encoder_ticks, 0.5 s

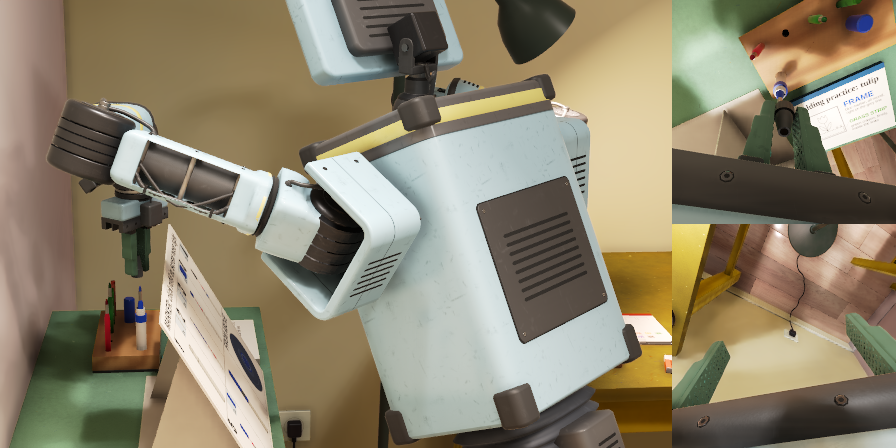R joints 113 74 -78 104 91 -99 30, 461 -441 175, -1 0 -100, 0 100 0, 110. L joints 146 44 -121 106 -72 76 64, 494 240 175, -1 0 -100, 18 -98 0, 18. Torso joints 405. Base. Camera -867 1301 762, 63 -72 -29, -75 -66 3
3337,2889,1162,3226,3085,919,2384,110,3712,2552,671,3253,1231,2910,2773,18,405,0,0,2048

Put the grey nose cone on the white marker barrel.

3337,2889,1162,3226,3085,919,2384,110,3719,2560,652,3278,1226,2893,3057,0,405,0,0,2048
